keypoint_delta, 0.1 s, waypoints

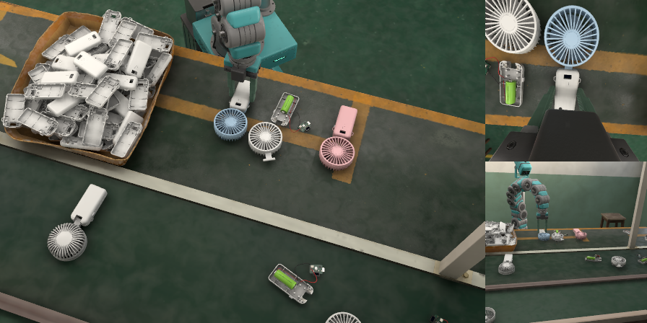R -9 1145 784, -1 100 -6, -95 0 31, 43. Camera 1922, -1 89 46, 100 1 0

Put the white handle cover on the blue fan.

R500510500490501504509500498
